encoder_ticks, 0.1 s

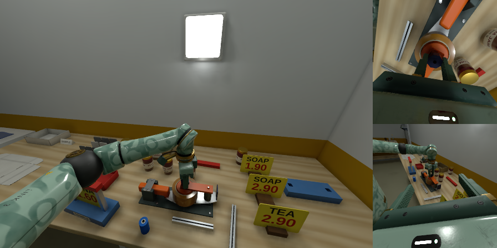R joints -3 48 49 133 -80 84 -73, 359 -298 1152, 49 86 -14, 85 -44 28, 110. L joints 89 20 -80 80 -140 116 128, 549 89 924, 0 0 -100, 95 30 0, 32. Torso joints 288. Base. Camera 177 15 1356, 89 16 -42, 18 -98 0
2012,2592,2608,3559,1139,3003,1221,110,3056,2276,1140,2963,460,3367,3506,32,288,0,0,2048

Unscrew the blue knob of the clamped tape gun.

2012,2592,2608,3561,1138,3002,1223,110,3052,2283,1146,2972,456,3363,3519,0,288,0,0,2048
